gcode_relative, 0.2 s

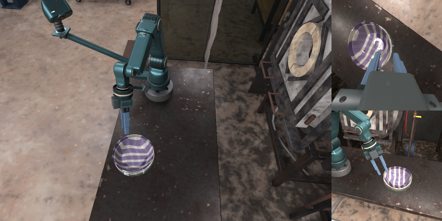R 328 -88 787, 39 0 -92, -81 -48 -34, 30. Camera 742 97 1480, -59 -5 -80, -9 100 1

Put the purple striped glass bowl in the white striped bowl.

G91 G1 X-12.9 Y0.3 Z24.5
